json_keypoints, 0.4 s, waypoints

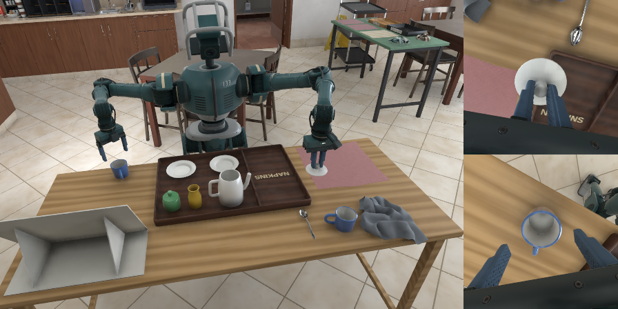R 222 -463 121, 1 0 -100, -64 77 -1, 94. L 549 332 173, 0 1 -100, 2 -100 -1, 19. Base. Camera 1436 -106 863, -82 11 -56, 16 99 -4
{"right": {"points": [221.1, -462.0, 241.1, 258.9, -506.1, 121.7, 185.9, -419.0, 120.5]}, "left": {"points": [548.8, 330.6, 292.6, 549.1, 312.6, 172.4, 548.2, 351.2, 172.9]}, "base": [0.0, 0.0, 0.000]}

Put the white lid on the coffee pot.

{"right": {"points": [221.0, -462.0, 240.9, 258.7, -506.0, 121.5, 185.8, -418.9, 120.3]}, "left": {"points": [521.6, 180.9, 314.4, 518.3, 163.9, 194.4, 523.9, 199.1, 194.5]}, "base": [-0.2, 0.0, 0.000]}
